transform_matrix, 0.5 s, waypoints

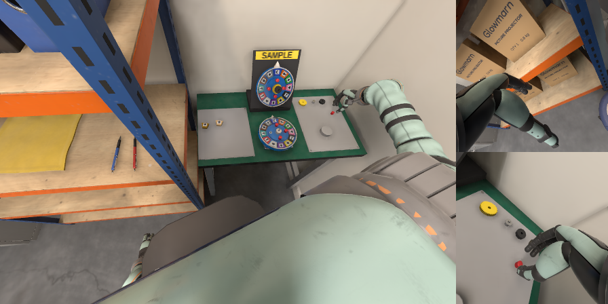R 343 -693 364, 0 1 -100, 88 -48 0, 26, tips 13 20 104, 20 58 106, 5 59 106. L 177 243 81, 0 0 -100, -100 0 0, 81, tips 13 10 103, 18 -89 104, 3 -90 105. Base. Camera 100 -31 903, 39 -22 -89, -42 -91 4
right matrix: 0.477 0.879 0.002 0.343 0.879 -0.477 0.010 -0.693 0.010 -0.003 -1.000 0.364; gripper: 0.026; thumb: 0.013 0.020 0.104; index: 0.020 0.058 0.106; middle: 0.005 0.059 0.106
left matrix: 0.000 -1.000 -0.004 0.177 -1.000 0.000 0.001 0.243 -0.001 0.004 -1.000 0.081; gripper: 0.081; thumb: 0.013 0.010 0.103; index: 0.018 -0.089 0.104; middle: 0.003 -0.090 0.105
base: 0.000 0.000 0.000

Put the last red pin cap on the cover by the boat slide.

right matrix: 0.561 0.828 -0.002 0.346 0.828 -0.561 0.000 -0.705 -0.001 -0.002 -1.000 0.346; middle: 0.005 0.060 0.106
left matrix: 0.000 -1.000 -0.005 0.177 -1.000 0.000 0.000 0.243 0.000 0.005 -1.000 0.081; middle: 0.003 -0.089 0.105
